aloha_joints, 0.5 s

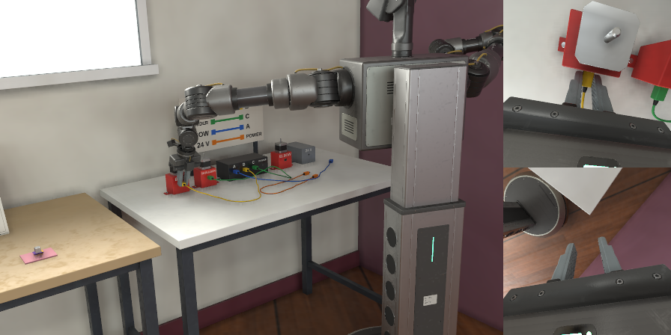R joints 119 56 -113 135 -72 11 99, 397 -310 212, 5 13 -99, 94 -35 0, 36. L joints 75 78 -94 80 -54 -7 112, 478 671 49, 30 12 -95, 36 -93 0, 16. Torso joints 755. Base. Camera -1506 856 636, 94 -22 -26, -24 -97 -4
[1.318, 1.363, -1.640, 1.393, -0.948, -0.123, 1.951, 0.14, 2.084, 0.971, -1.974, 2.358, -1.251, 0.199, 1.732, 0.33, 0.755, 0.000, 0.000, 0.000]

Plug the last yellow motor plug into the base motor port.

[1.303, 1.395, -1.634, 1.449, -0.917, -0.150, 1.969, 0.00, 2.083, 0.970, -1.973, 2.356, -1.251, 0.199, 1.731, 0.33, 0.755, 0.001, 0.000, -0.002]
